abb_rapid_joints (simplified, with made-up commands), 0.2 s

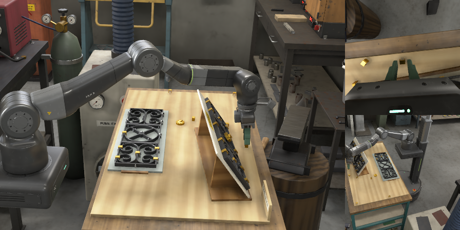R joints -22 77 21 -2 77 -156, 809 225 44, 9 0 -100, -2 -100 0, 24. Torso joints 501. Base. Camera 577 -1251 858, -3 90 -44, 100 4 3
MoveAbsJ [-22.1,76.9,21.4,-2.1,76.6,-156.3], v10, fine, tool0;
g_MoveTo 24.2;
Set_torso [501.1];
Set_base [0.0,0.0,0.0];

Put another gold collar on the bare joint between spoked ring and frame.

MoveAbsJ [-22.1,77.2,22.0,-2.2,75.7,-156.3], v40, fine, tool0;
Set_base [-0.2,0.2,0.0];
